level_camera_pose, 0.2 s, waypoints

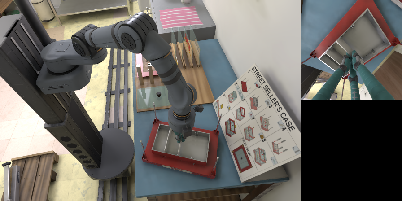R 52 782 406, 0 100 0, 96 0 -28, 7. Base. Camera 875, -8 77 63, 99 10 0
R513696352500600500596500472007 B500500500

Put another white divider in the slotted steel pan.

R513699351500600500596500472000
